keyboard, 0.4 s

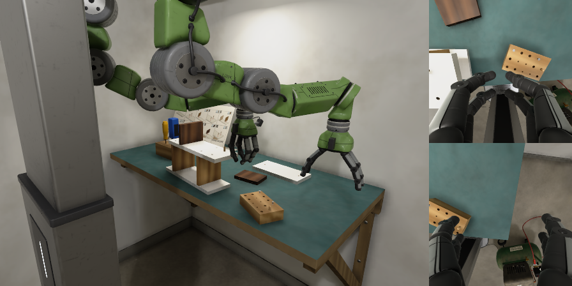R 354 332 768, 0 100 1, 79 0 -61, 126, tips 18 -79 144, 18 79 144, -18 79 143, -18 -79 144. L 104 330 934, 0 100 0, 61 1 -79, 16, tips 18 16 147, 18 -16 146, -18 -16 146, -18 16 147. Base. Camera 503, 0 28 96, 100 0 0

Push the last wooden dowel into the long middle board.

L> d29 f35 s50 e30
